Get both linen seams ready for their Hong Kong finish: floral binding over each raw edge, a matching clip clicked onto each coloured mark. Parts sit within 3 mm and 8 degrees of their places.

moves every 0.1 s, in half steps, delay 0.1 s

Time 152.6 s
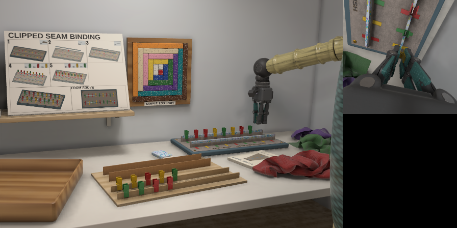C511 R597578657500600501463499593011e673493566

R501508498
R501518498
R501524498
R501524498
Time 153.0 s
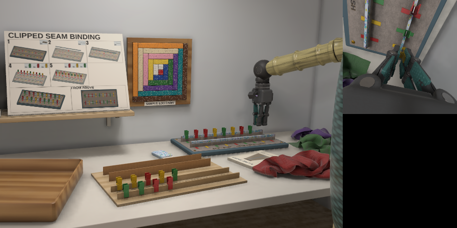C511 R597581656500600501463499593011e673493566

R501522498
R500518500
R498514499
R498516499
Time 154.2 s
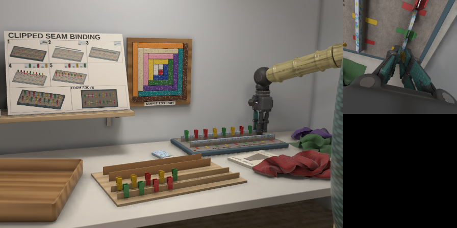C511 R598588656499600502463498593011e672498567

R496514499
R496506499
R496502499
R496498499500500500517
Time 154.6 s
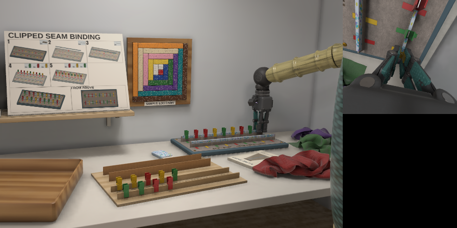C511 R598588656500600501463499593011e672498567

R499498497
hold
hold
R500496500
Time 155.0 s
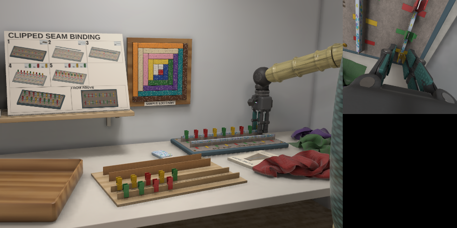C511 R597588656499600501463499593028e672497567

R500486500
R498474499
R498462499
R497458495
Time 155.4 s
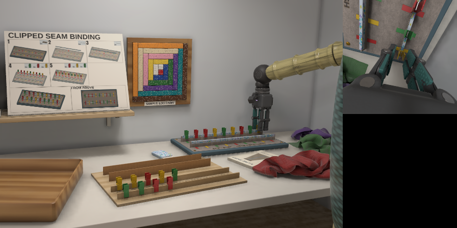C511 R598584656499600501463499593028e672496567

R484460480
R466466457
R445476431
R431486409
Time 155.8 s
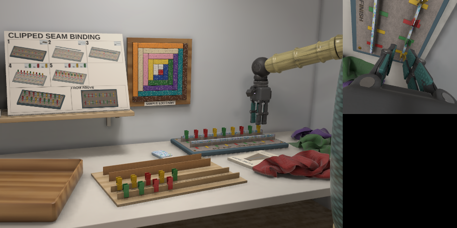C511 R593576650499600502463498593028e674491566

R422496398
R419500397498498499500
R419502397
R419500395498498499500
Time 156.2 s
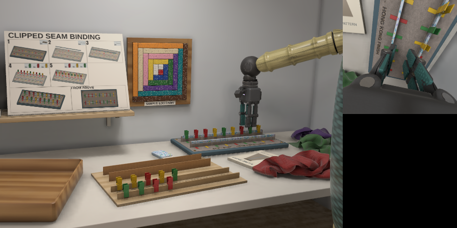C511 R576576629500600502462498592028e673485565

R419500395
R419502397499498502500
R419502397499498502500
R419502395498496499500
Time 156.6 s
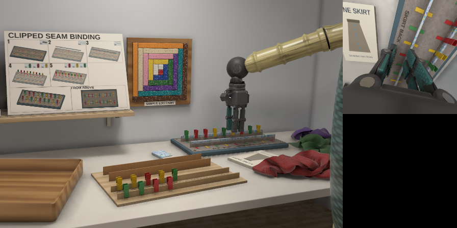C511 R559576606500600502461498592028e667480564

R419500395e446492499
R419502395
R421502397499498502500
R421500397
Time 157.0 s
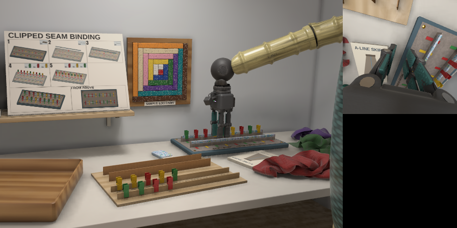C511 R542576584500600501459499591028e654477564

R421500397497498501500
R419502397498496499500
R419502397
R419500397
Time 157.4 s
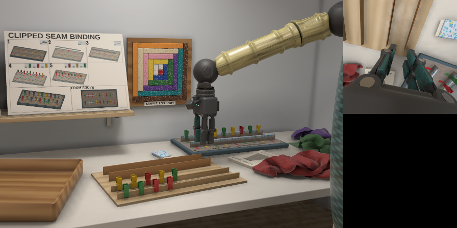C511 R524577561500600501457499590028e638475562

R421500397499498502500
R421502395
R421502395499498502500
R421500397500498500500
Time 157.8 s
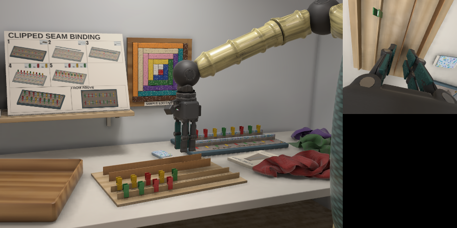C511 R507577539500600501457499590028e619474557

R421500397500498500500
R422502400
R431510409499498502500
R443516426
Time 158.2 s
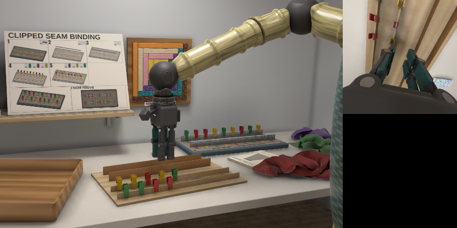C511 R490578517500600501455499589028e599474548

R462522451
R481524475
R494516492
R499506497
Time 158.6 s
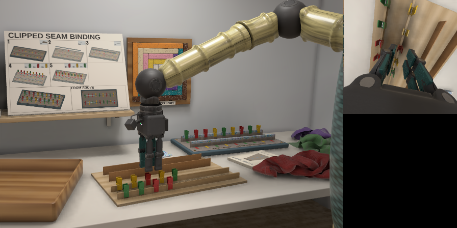C511 R483583508500600501455499589028e588478543

hold
hold
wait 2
R502500501
R504500501
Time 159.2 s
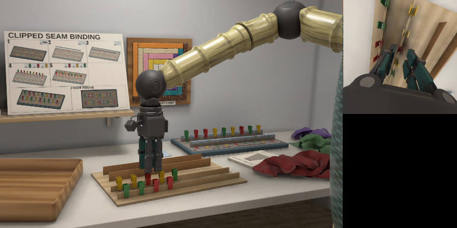C511 R483583508499600501455499589028e588478543

hold
hold
hold
R501508498
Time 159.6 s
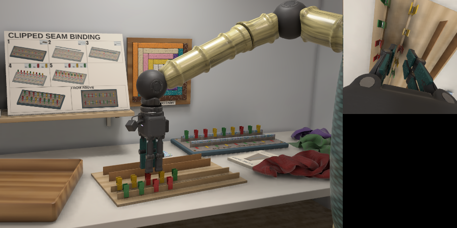C511 R484583508499600501455499589028e589478543

R501518498
R501528498
R500532500
R500532500
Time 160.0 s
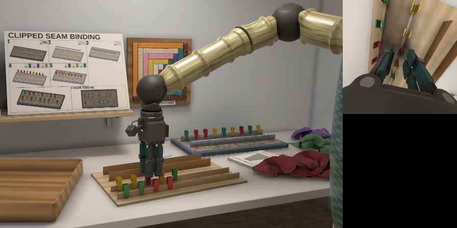C511 R484587508499600501455499589028e588480543

R501530498
R501522498
R500512500
hold
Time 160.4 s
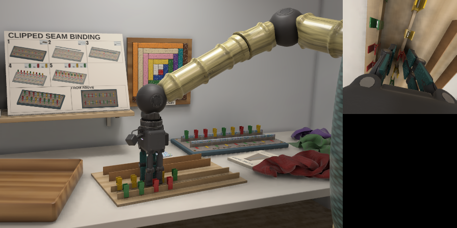C511 R484593508499600501455499589028e586484543

hold
R500500500500500500472
hold
hold
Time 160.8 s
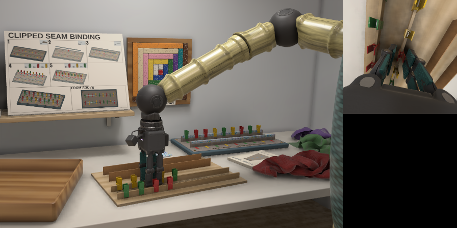C511 R484593508499600501455499589020e586484543

hold
R500498500
R500488500
R500476500
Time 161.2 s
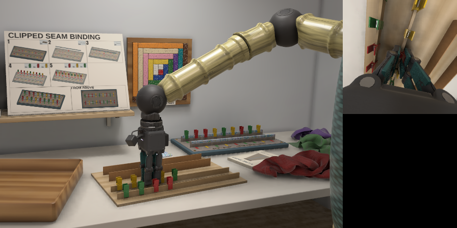C511 R484593508499600501455499589011e586484543

R500460500
R501448503
R509442524
R521442549
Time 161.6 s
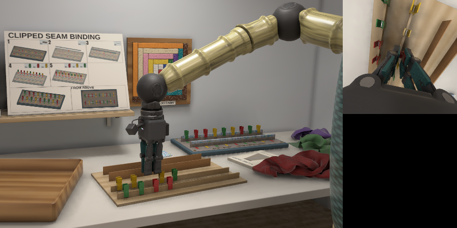C511 R484584508499600501455499589011e588479543

R533458577
R540476594499502497500
R542490601501504498500
R542496601500504500500
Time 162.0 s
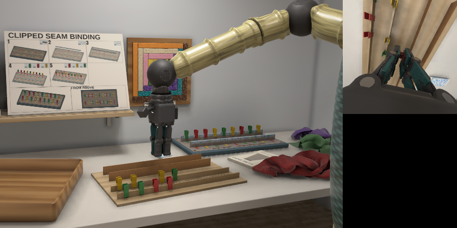C511 R492576529500600500456499590011e603476550

R544498601
R546498602500504500500
R544498601
R542498601503504499500
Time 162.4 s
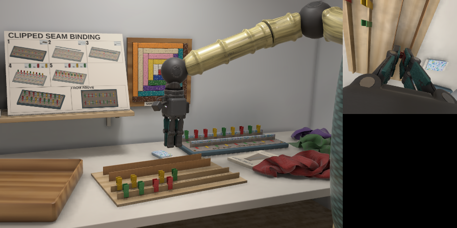C511 R502575551499600500458500591011e615477556

R542498601503504499500
R543498603502504501500
R544498601500504500500
R544498601
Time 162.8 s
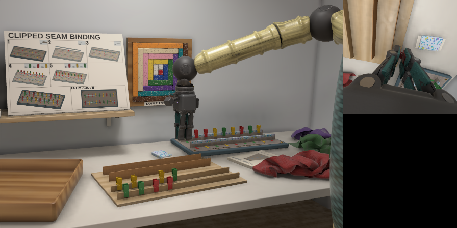C511 R510575570499600501461499592011e623479559

R544498601502504501500
R542498601
R540504596
R535510584
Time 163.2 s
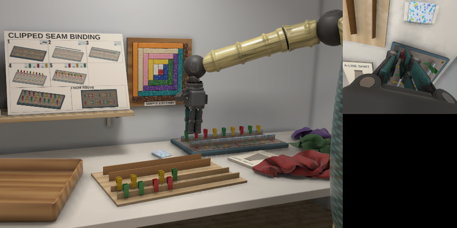C511 R520574592499600501463499593011e631483562

R525518557503502499500
R513520530
R503514509
hold
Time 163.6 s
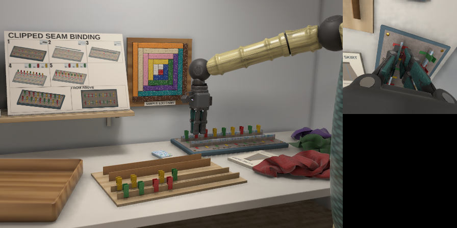C511 R524578603499600501463499593011e633487564

R500498500
hold
R501500498
R499510497
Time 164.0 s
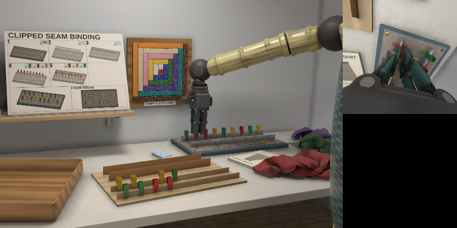C511 R524578603499600501463498593011e633487564

R499518496
R501524496
R501522498
R500520500
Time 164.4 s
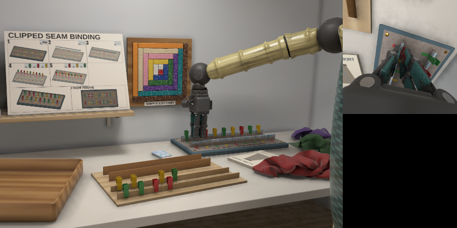C511 R525582603500600501463499593011e633488564

R498518499
R500518500
R500518500
R501518498
